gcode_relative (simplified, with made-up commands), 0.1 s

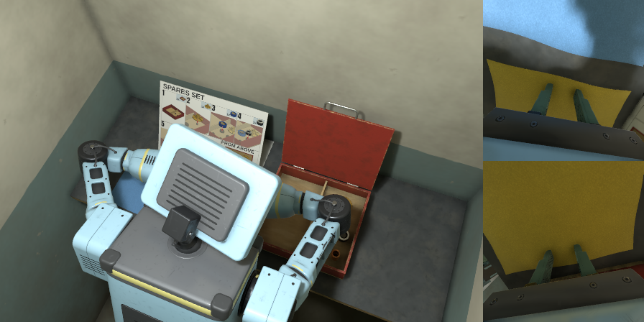R 351 -13 14, -1 0 -100, 100 -4 -1, 40. L 357 184 13, 0 0 -100, 100 -3 0, 40. Base. Camera -157 -347 1591, 40 24 -88, 38 -92 -8

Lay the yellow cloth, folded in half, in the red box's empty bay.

T1 G91 G1 X0.0 Y0.0 Z0.0 A0.0 B0.0 C0.0 S40.8
